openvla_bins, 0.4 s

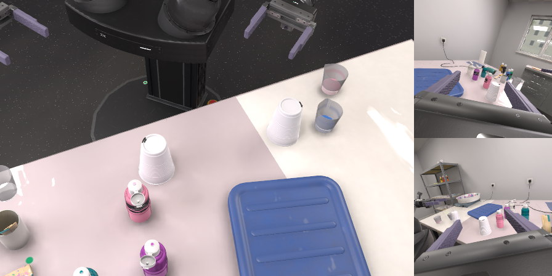R -415 -213 1018, 84 50 -20, -51 65 -56, 108. L 153 -231 1080, -52 72 -45, -85 -47 24, 110. Camera 1753, 4 -58 -81

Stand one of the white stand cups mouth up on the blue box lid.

185 148 110 171 122 161 199 150 124 109 128 128 128 255
